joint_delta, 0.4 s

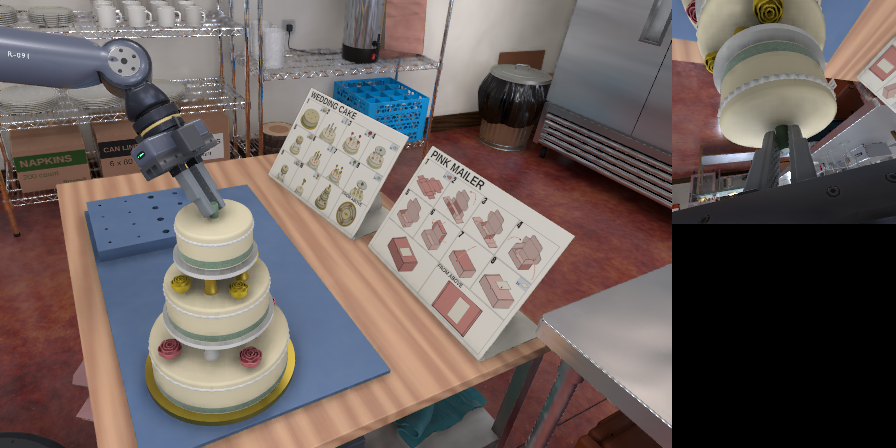R joints 12 21 76 -32 57 58, 577 -194 1114, 35 -54 -76, 84 54 1, 12. Torso joints 450. Base. Camera 410 -829 1502, 44 72 -53, 88 -47 9

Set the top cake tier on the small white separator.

R500502507497493506488 B500500500
